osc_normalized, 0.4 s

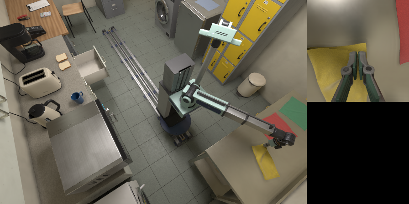R 731 302 899, 0 0 -100, 39 92 0, 2. Base. Camera 441 -641 2154, -38 24 -89, 51 86 1

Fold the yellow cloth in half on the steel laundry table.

[0.005, 0.045, -0.072, 0.000, 0.000, 0.000, 0.59, 0.000, 0.000, 0.000]
